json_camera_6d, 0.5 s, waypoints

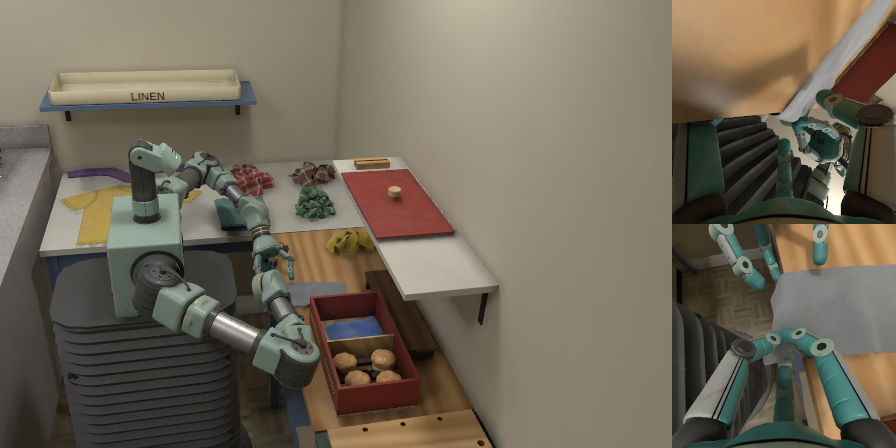R -181 223 1934, -4 26 97, 85 51 -10, 0, tips 0 -6 148, 7 2 148, -9 6 150. L -184 177 2031, 33 88 -35, 92 -38 -8, 80, tips 0 48 146, 41 -24 146, -41 -24 147. Base. Camera 1156, 4 -87 -49
{"right": {"position": [-0.181, 0.223, 1.934], "rotation": [0.517, -0.822, 0.239, 0.855, 0.509, -0.100], "gripper": 0.000, "thumb": [0.000, -0.006, 0.148], "index": [0.007, 0.002, 0.148], "middle": [-0.009, 0.006, 0.150]}, "left": {"position": [-0.184, 0.177, 2.031], "rotation": [0.205, 0.299, 0.932, 0.923, -0.376, -0.083], "gripper": 0.080, "thumb": [0.000, 0.048, 0.146], "index": [0.041, -0.024, 0.146], "middle": [-0.041, -0.024, 0.147]}, "base": [0.000, 0.000, 0.000]}

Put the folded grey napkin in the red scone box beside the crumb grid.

{"right": {"position": [-0.181, 0.223, 1.934], "rotation": [0.517, -0.822, 0.239, 0.855, 0.509, -0.100], "gripper": 0.033, "thumb": [0.000, 0.018, 0.132], "index": [-0.023, -0.014, 0.123], "middle": [0.025, -0.014, 0.123]}, "left": {"position": [-0.174, 0.199, 1.993], "rotation": [0.207, 0.308, 0.929, 0.921, -0.380, -0.079], "gripper": 0.080, "thumb": [0.000, 0.048, 0.146], "index": [0.042, -0.024, 0.146], "middle": [-0.042, -0.024, 0.147]}, "base": [0.000, 0.000, 0.000]}
